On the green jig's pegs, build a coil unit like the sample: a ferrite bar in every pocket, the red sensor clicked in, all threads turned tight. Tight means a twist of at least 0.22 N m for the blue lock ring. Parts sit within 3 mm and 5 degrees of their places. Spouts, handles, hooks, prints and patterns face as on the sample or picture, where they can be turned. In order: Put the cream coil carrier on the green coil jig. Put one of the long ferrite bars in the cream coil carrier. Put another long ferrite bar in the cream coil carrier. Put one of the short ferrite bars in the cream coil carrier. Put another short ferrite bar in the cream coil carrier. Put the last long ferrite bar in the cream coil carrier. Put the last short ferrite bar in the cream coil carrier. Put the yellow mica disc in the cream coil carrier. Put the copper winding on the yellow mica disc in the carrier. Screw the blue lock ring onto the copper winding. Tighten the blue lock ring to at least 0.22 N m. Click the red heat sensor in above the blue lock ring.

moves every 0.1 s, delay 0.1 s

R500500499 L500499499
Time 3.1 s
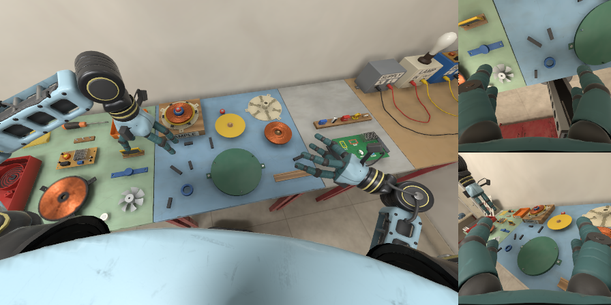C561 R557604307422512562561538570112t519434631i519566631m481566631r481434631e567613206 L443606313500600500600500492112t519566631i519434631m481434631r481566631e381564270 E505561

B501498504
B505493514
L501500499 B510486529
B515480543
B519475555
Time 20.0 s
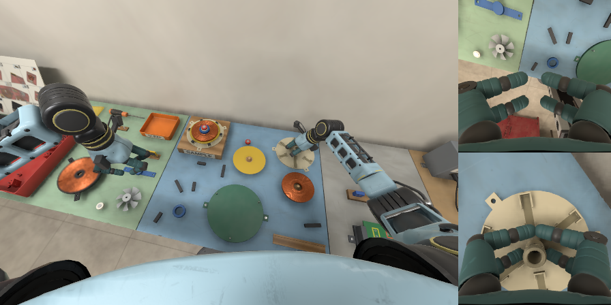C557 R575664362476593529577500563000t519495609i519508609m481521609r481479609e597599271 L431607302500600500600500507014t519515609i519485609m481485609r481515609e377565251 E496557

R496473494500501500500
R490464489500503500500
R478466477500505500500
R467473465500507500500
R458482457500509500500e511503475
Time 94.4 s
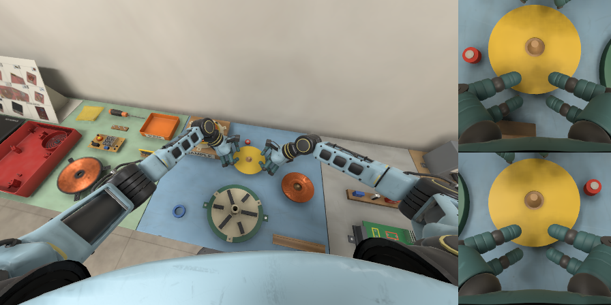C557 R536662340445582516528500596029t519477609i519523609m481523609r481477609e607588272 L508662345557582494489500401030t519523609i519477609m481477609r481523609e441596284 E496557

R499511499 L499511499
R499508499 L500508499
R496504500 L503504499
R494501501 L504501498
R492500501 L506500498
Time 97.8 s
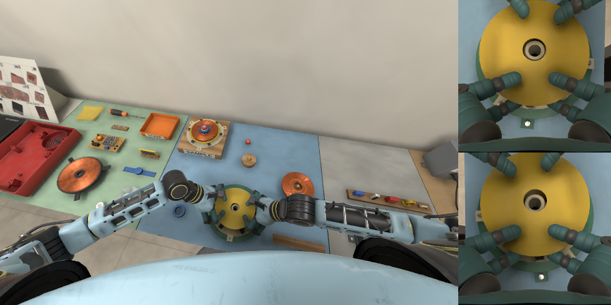C557 R517659285445582516528500596029t519477609i519523609m481523609r481477609e615588253 L494659290557582494489500401030t519523609i519477609m481477609r481523609e401604250 E496557

hold
hold
hold
R500501498 L501501498
R500502498 L501502498
R500504498 L501504498
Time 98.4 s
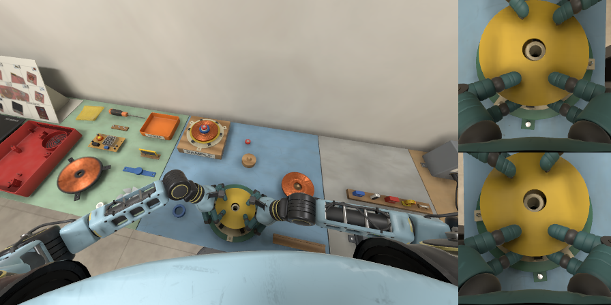C557 R517659286445582516528500596029t519477609i519523609m481523609r481477609e615588253 L495659290557582494489500401030t519523609i519477609m481477609r481523609e401604250 E496557

R500506499 L500506498
R500508499 L500508499
R500509499 L500508499
R500509499 L500509499
R500508499 L499508499e500499502
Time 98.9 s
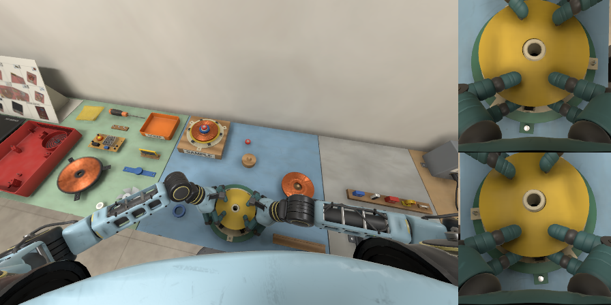C557 R517661286445582516528500596029t519477609i519523609m481523609r481477609e615589253 L495662290557582493489500401030t519523609i519477609m481477609r481523609e402605250 E496557

R501505498 L498506500
R502502498 L497503500
R504501498 L495501500
R505500498 L494500499
R505500498 L494500500
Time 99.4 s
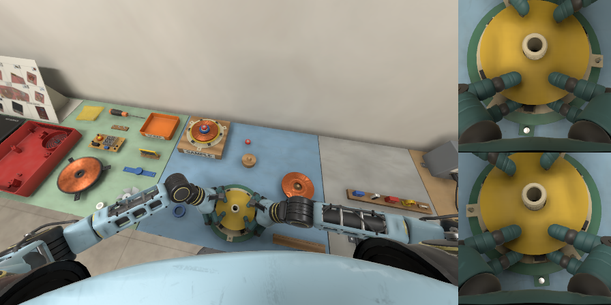C557 R518664285445582516528500596029t519477609i519523609m481523609r481477609e615589253 L494664290557582494489500401030t519523609i519477609m481477609r481523609e401604250 E496557

R505499498 L495500500
L496500500
hold
hold
hold
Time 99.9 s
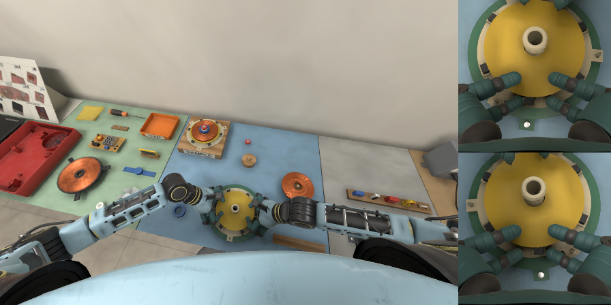C557 R520664285445582516528500596029t519477609i519523609m481523609r481477609e616588252 L492664290557582494489500401030t519523609i519477609m481477609r481523609e400604250 E496557

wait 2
R500497499
R500492499
R500484499
R499476499
R499468499
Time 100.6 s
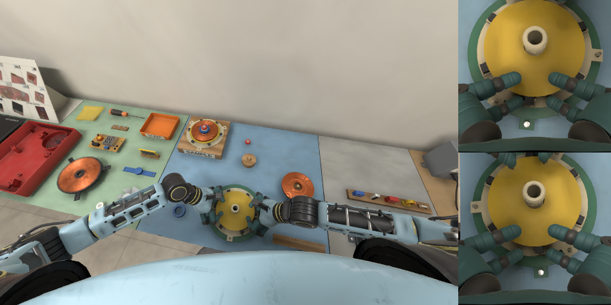C557 R520660285445582516528500596029t519477609i519523609m481523609r481477609e616587252 L492664290557582494489500401030t519523609i519477609m481477609r481523609e400604250 E496557

R499464499 Lm500500501
R500464499
R500467499
R500475499
R499483499
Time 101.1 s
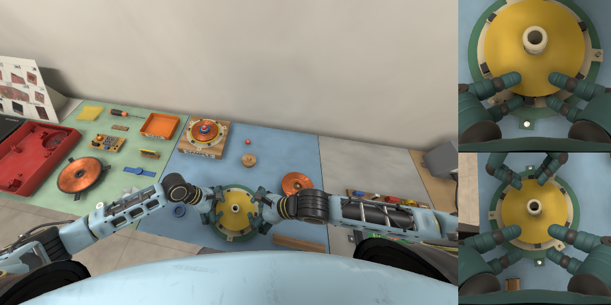C557 R520646285445582516528500596029t519477609i519523609m481523609r481477609e620580253 L492664290557582494489500401030t519523609i519477609m481477609r481523609e400604250 E496557

R499491499
Lm500499500
R500498499
hold
hold
hold
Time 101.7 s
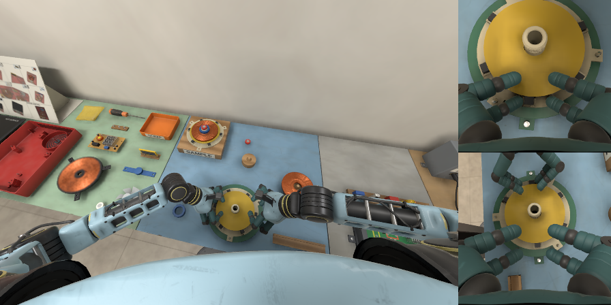C557 R520643285445582516528500596029t519477609i519523609m481523609r481477609e620579253 L492664290557582494489500401030t519523609i519477609m481477609r481523609e400604250 E496557

Rt500497503i500503503m500503503r500497503
Rt500481513i500519513m500519513r500481513
Rt500461516i500547515m500547515r500454515
Rt500445506i500558505m500558505r500442505
Rt500448491i500553491m500553491r500447491 Lm500500501
Rm500532487
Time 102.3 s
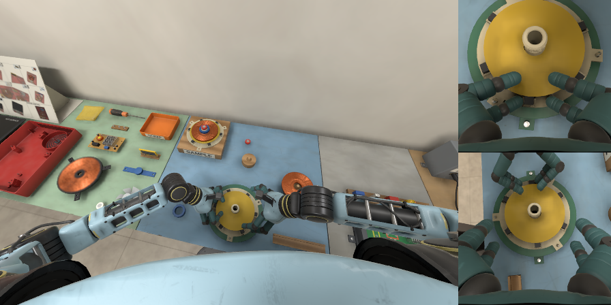C557 R520643285445582516528500596112t519428624i519571624m481572625r481429625e620579253 L492664290557582494489500401030t519523609i519477609m481477609r481523609e400604250 E496557

Rt500486491
hold
Rm500502498
R501499502500500499500t500513508i500487508m500487508r500513508 L500496499
R504498508499502498500 L500489499
R510498520498505495500t500513508i500487508m500487508r500513508 L496480502500497501500
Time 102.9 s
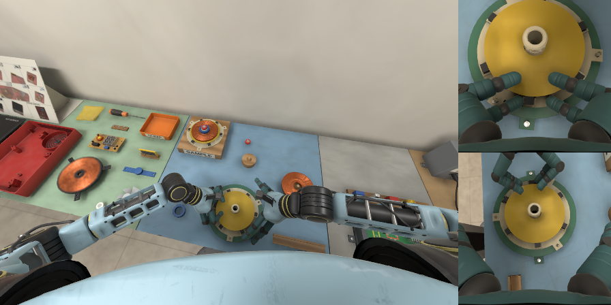C557 R520643285445582516528500596112t519409615i519591615m481591616r481408615e620579253 L492664290557582494489500401030t519523609i519477609m481477609r481523609e400604250 E496557

R519498533497508492500t500501501i500498502m500497502r500502501 L490471507501492503500m500500499
R527500544496511489500t500507503i500490505m500490505r500510505e497496515 L482468514501486506500
R533502551495514487500t500502501i500496502m500497502r500503502 L474469521500481508500
R537504551494516486500t500508504i500488506m500489506r500512506 L469472526499479509500
R541505548493517485500t500501502i500500501m500500501r500501501 L466475528499478509500
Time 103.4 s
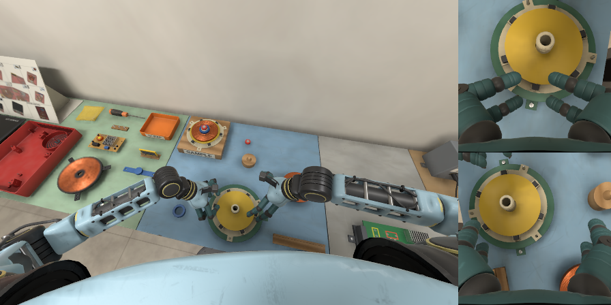C557 R530644301459589518541501591112t519422623i519576624m481576624r481423624e619578259 L486652296552586503505500400030t519523609i519477609m481477609r481523609e395599249 E496557

R544506540492517485500t500502501i500494503m500494503r500506503 L465477529499478509500
R546507530491517485500t500498499i500502499m500502499r500497499 L464478530498477509500
R549508519491517486500t500499500i500503499m500503499 L464481530498477508500
R551510509490517486500i500504498m500504498 L465482530497478508500
R551511500490517486500 L470487525497481507500
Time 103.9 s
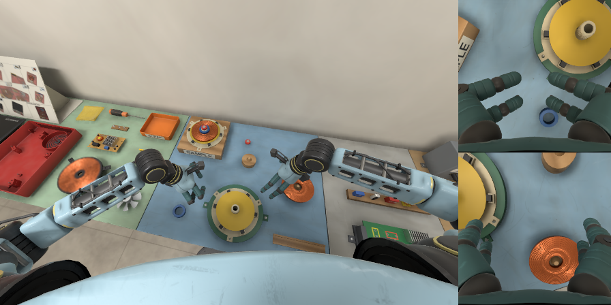C557 R547647315480597514560501580112t519424625i519574626m481574626r481426626e618578262 L472644307539591514534500406030t519523609i519477609m481477609r481523609e392595251 E496557

R550513493489516487500 L477493519498486506500
R543513490490514489500 L485497511499491504500
R533512490492511492500 L492499505
R520509492495507495500
R509505495 L499500500
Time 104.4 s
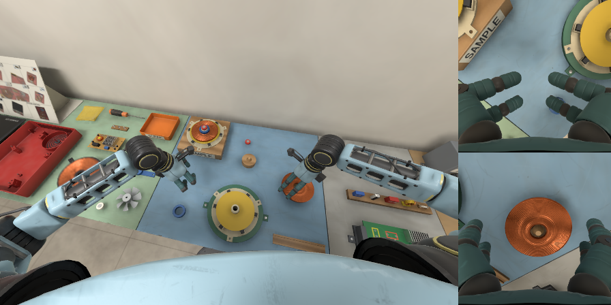C557 R567652313499600501577500564112t519423625i519576625m481576625r481424625e620575260 L463641315529594518552500414030t519523609i519477609m481477609r481523609e391593253 E496557

hold
hold
hold
R500502498
R500505498
R501512498
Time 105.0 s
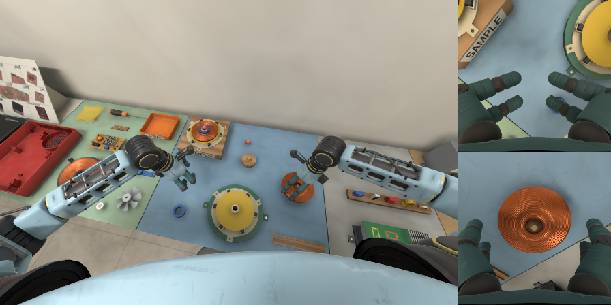C557 R569654312500600500578500563112t519423625i519576625m481576625r481424625e620575260 L463641315529594518552500414030t519523609i519477609m481477609r481523609e391594253 E496557

R501516498
R500518498
R500515498
R500510499
hold
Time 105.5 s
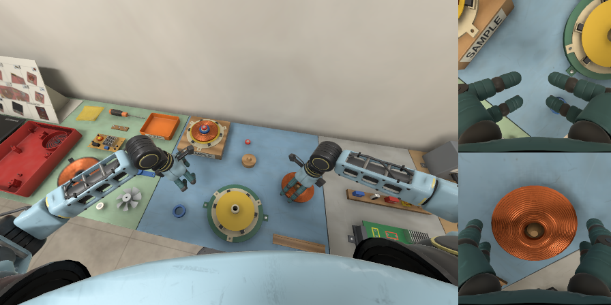C557 R569660311500600500578500563112t519423625i519576625m481576625r481424625e619578260 L463641315529594518552500414030t519523609i519477609m481477609r481523609e391594253 E496557

hold
hold
hold
Rt500507504i500495503m500495503r500505503
hold
Rt500506504m500495503
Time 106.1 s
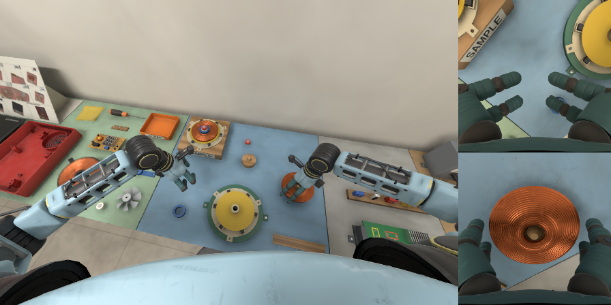C557 R569661311500600500578500563112t519428628i519573627m481573627r481427627e619578260 L463641315529594518552500414030t519523609i519477609m481477609r481523609e391594253 E496557

Rt500506503i500496503m500496503r500504503
Rt500506502i500496502m500496502r500504502
Rt500507502i500496503m500495503r500505503
Rt500499500i500495502m500495502r500505502
Rt500498500i500500499m500500499r500505501
Rt500505502i500494502m500495502r500504502
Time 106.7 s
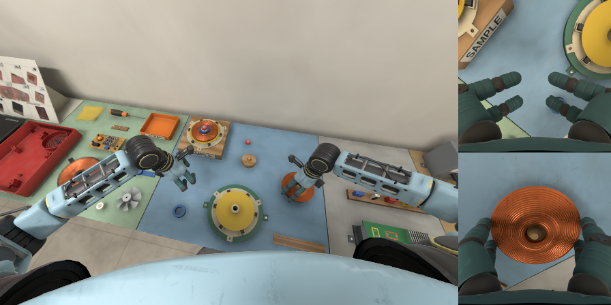C557 R569661312500600500578500563112t519432631i519569629m481569629r481433630e619578260 L463641315529594518552500414030t519523609i519477609m481477609r481523609e391594253 E496557

Rt500512503i500486505m500486505r500513504
Rt500517504i500477507m500477507r500522506
Rt500516504i500475507m500476507r500523506
R500496499m500476506
R500490499r500522505
R491483496
R476476491
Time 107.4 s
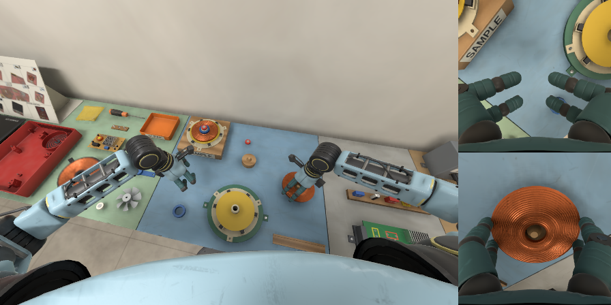C557 R569659311500600500578500563112t519436631i519568630m481567630r481435631e619577260 L463641315529594518552500414030t519523609i519477609m481477609r481523609e391594253 E496557

R459475484e493507511
R446479480
R439485478
R436490477
R435493476
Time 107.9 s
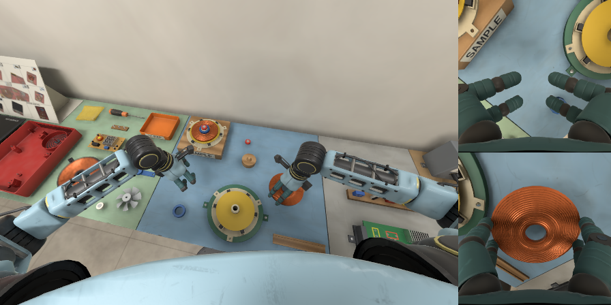C557 R551651305500600500578500563112t519436631i519568630m481567630r481435631e616581264 L463641315529594518552501414030t519523609i519477609m481477609r481523609e391594253 E496557

R435495476
R435496476
R435498476e451532521
R436500476
R438503477
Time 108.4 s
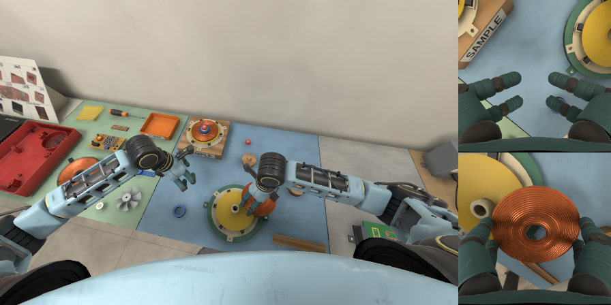C557 R522650294501600500578499563112t519436631i519568630m481567630r481435631e595599274 L463641315529594518552501414030t519523609i519477609m481477609r481523609e391594253 E496557

R448505480
R462506484
R478506490
R490503495
hold
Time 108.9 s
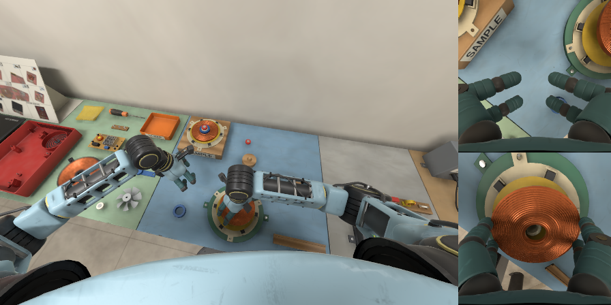C557 R506653289501600500578499563112t519436631i519568630m481567630r481435631e581605276 L463641315529594518552500414030t519523609i519477609m481477609r481523609e392594253 E496557

hold
hold
Rt499516504m500478506r500521505
hold
R501499498
hold
hold
R501499499
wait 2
R499499499499500499500
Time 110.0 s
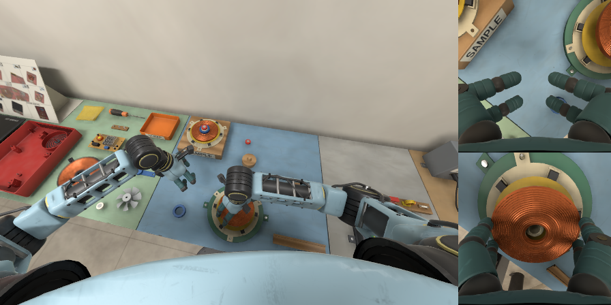C557 R506653288500600500578500563112t519436631i519568630m481567631r481435631e581605276 L463641315529594518552500414030t519523609i519477609m481477609r481523609e391594253 E496557

R498500499499500498500
R498501499
R499503499
R500506499
R501510499
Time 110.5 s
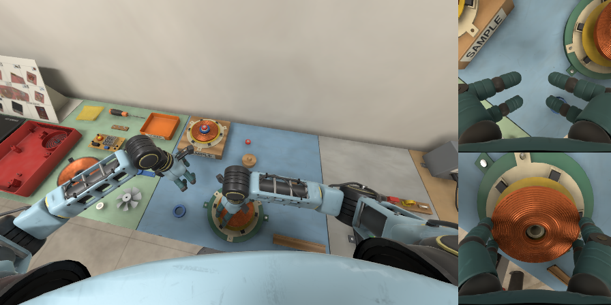C557 R506654288502600499578499563112t519436631i519568630m481567631r481435631e580606276 L463641315529594518552500414030t519523609i519477609m481477609r481523609e391594253 E496557

R501514499
R501515499
R501511499500500500500
hold
hold
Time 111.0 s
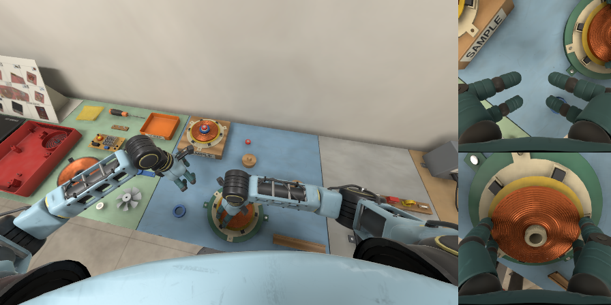C557 R506660288502600499578499563112t519436631i519568630m481567631r481435631e580607275 L463641315529594518552500414030t519523609i519477609m481477609r481523609e391594253 E496557

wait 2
Lt500502503i500498503m500498503r500502503
Lt500511513i500489513m500489513r500511513
Lt500524520i500474521m500474521r500526521
Lt500536517i500466518m500466518r500534518
Lt500530509i500469510m500469510r500531510
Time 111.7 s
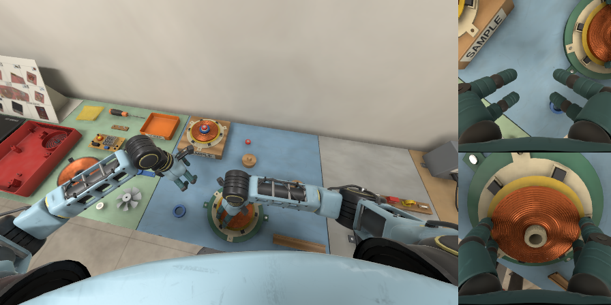C557 R506660288502600499578499563112t519436631i519568630m481567631r481435631e580607275 L463641315529594518552500414065t519541627i519460626m481460625r481540626e391594253 E496557

Li500480503m500480503r500520503
Lt500506500i500490500r500510500
hold
hold
R500500499t500508502i500488504m500490503r500510503 Lt500489500i500512500m500512500r500488500
Rt500499500i500499500m500499500r500499500 Li500512500m500512500
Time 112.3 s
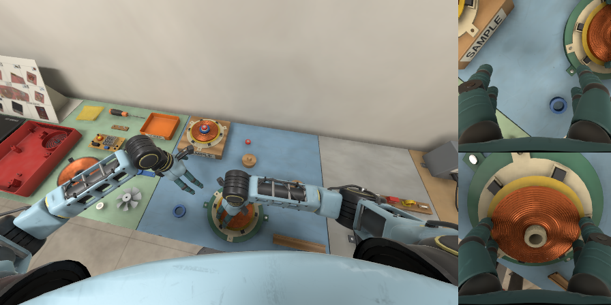C557 R506660288502600499578499563112t519436631i519568630m481567631r481435631e580607275 L463641315529594518552500414112t519566631i519434631m481434631r481566631e391594253 E496557

Rt500498500i500502499m500502499r500498499 Lt500490499i500511499m500510499r500489499
Rt500496499i500504498m500504498r500496498 Lt500490499i500510499m500510499r500490499
Rt500489494i500510494m500510494r500490494 Lt500489500i500511500m500511500r500489500
Rt500489493m500508495 Lt500488500i500512500m500512500r500488500
Rt500493495i500504497m500504497r500494496 Lt500488500i500512500m500512500r500488500
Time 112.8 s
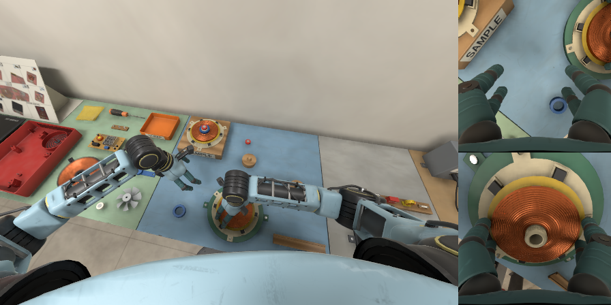C557 R506660288502600499578499563112t519430629i519573627m481572628r481430629e580607275 L463641315529594518552500414080t519548631i519451631m481451631r481549631e391594253 E496557

Lt500489500i500511500m500511500r500488500
Lt500490500i500512500m500511500r500488500
Lt500495500i500505500m500505500r500495500
Rt500500501 Lt500496500i500505500m500505500r500495500
Li500504499m500504499r500496499
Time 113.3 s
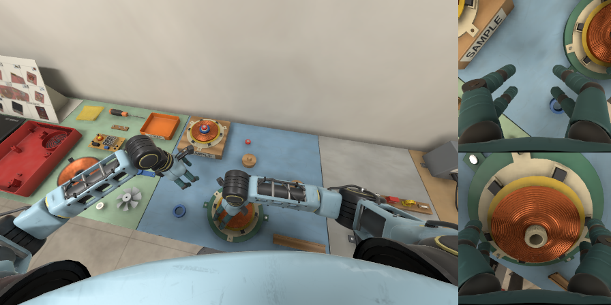C557 R506660288502600499578499563112t519423624i519577625m481576625r481424625e580607275 L463641315529594518552500414048t519531631i519467631m481467631r481533631e391594253 E496557

Lt500492499i500512498m500512498r500488498
Lt500496499i500505499m500505499r500495499
R501495499 L500499498500499500500t500501500i500499501m500499501r500501501
R501489499e500496505 L499499496499498501500m500496501
R502480507501501501500 L497501491498496502500i500496501r500504501
R504473522503502502500 L495504485497494504500i500498500
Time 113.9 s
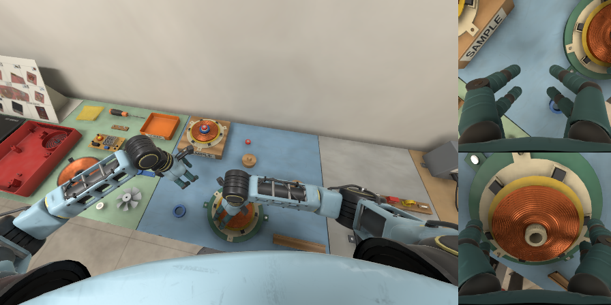C557 R506658288502600499578499563112t519423625i519577625m481576625r481424625e580606276 L463641315528594518553500415041t519529631i519472631m481471631r481528631e391593252 E496557

R507471539504504503500 L494508481497492505500
R510473552505505504500 L493511478496490506500
R512477559506505505500 L493513477495489507500
R512481563507506505500e508484515 L492514477495489507500
R512484564507506505500e506484516 L492514477494489507500
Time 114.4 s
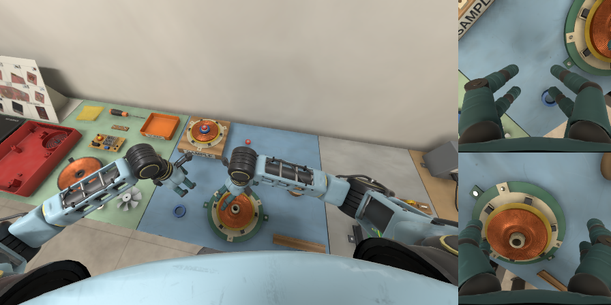C557 R508648304498600504581500559112t519423625i519577625m481576625r481424625e582602280 L460644308520597516562500422043t519529631i519470631m481471631r481529631e390594250 E496557

R512486565507506504500 L492514477494489506500
R512487565507505504500 L492515477494489506500
R512487566508505504500 L492515478494489506500
R512489566508506504500 L492516478494489505500
R512490565508506504500 L492516478494489505500
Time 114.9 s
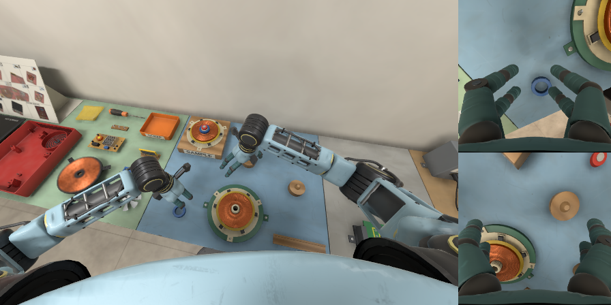C557 R513642332492599513585500552112t519423625i519577625m481576625r481424625e583596286 L456650298509599510574500432043t519529631i519470631m481471631r481529631e390595246 E496557

R513492565508506504500e490487515 L492516479494489505500
R512493566508505504500e488486515 L493516480494489505500
R512496565508505504500e484486516 L494514483494491504500
R512498563508505504500e481487516 L496512488496493503500
R510502553507505503500 L497508493497496502500
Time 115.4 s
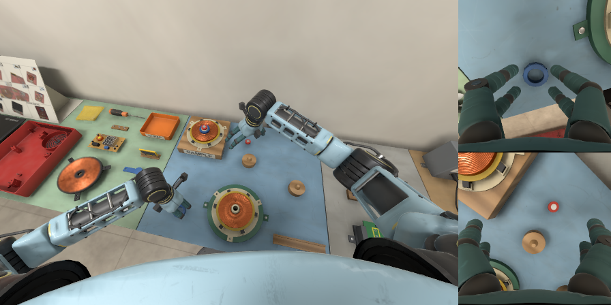C557 R517639360488596523589500545112t519423625i519577625m481576625r481424625e578590293 L453657290502600503583500445043t519529631i519470631m481471631r481530631e391597243 E496557

R507505538506504502500 L499504496
R505506522
R503504510
hold
hold
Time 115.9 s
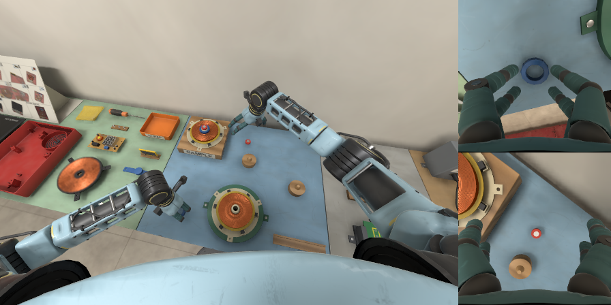C557 R520640375486594530591500541112t519423625i519577625m481576625r481424625e572587296 L452659288500600500585500448043t519529631i519470631m481471631r481530631e391597242 E496557

R500500499501500500500
hold
hold
L501502500
L501505500
L501510501
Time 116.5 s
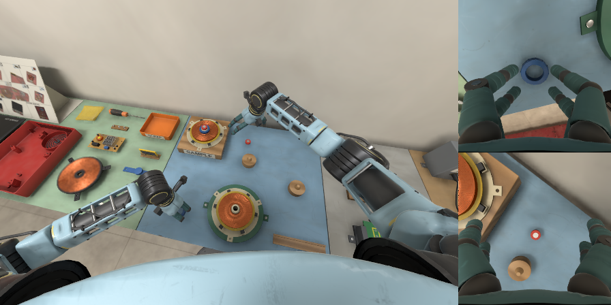C557 R520641376486594531591500541112t519423625i519577625m481576625r481424625e572588296 L452660288500600500585500448043t519529631i519470631m481471631r481530631e392598242 E496557

L501514501
L501515500
L500513499
L500508499
hold
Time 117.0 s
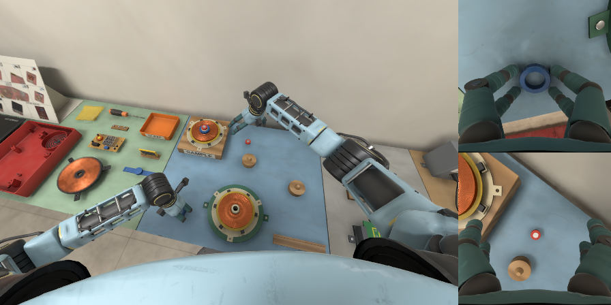C557 R520641376486594531591500541112t519423625i519577625m481576625r481424625e572588296 L452665289500600500585500448043t519529631i519470631m481471631r481530631e393599242 E496557

L501501499
hold
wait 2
Lt500495500i500505500m500505500r500495500
hold
Lt500495500i500505500m500505500r500495500
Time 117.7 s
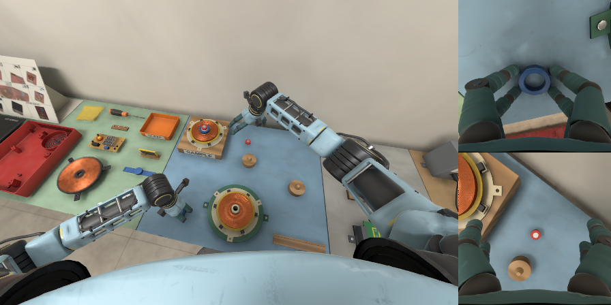C557 R520641376486594531591500541112t519423625i519577625m481576625r481424625e572588296 L452666289500600500585500448036t519526631i519473631m481474631r481527631e393599242 E496557

Lt500495500i500505500m500505500r500494500
Lt500495500i500505500m500505500r500494500
Lt500497499i500505499m500505499r500495499
Lt500491497i500515495m500515495r500485495
Lt500485494i500525490m500525490r500476490
